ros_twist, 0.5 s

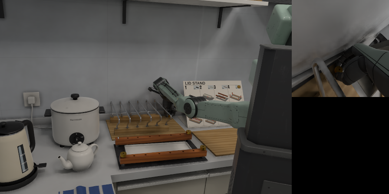R 734 446 32, 0 0 -100, 83 -55 0, 17, tips 19 39 148, 31 75 150, 8 74 149, -13 51 68. Base. Camera -761 240 619, 93 23 -30, 25 -97 5

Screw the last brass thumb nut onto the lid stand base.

twist: {linear: {x: -0.062, y: -0.014, z: 0.132}, angular: {x: -0.09, y: 0.02, z: 0.22}}
gripper: {position: 0.001}
thumb: {thumb_x: 0.002, thumb_y: 0.007, thumb_z: -0.002}
index: {index_x: 0.000, index_y: -0.002, index_z: 0.000}
middle: {middle_x: 0.001, middle_y: -0.002, middle_z: -0.002}
ring: {ring_x: 0.000, ring_y: 0.000, ring_z: 0.000}
cmd_vel: {linear: {x: 0.000, y: 0.000}, angular: {z: 0.000}}
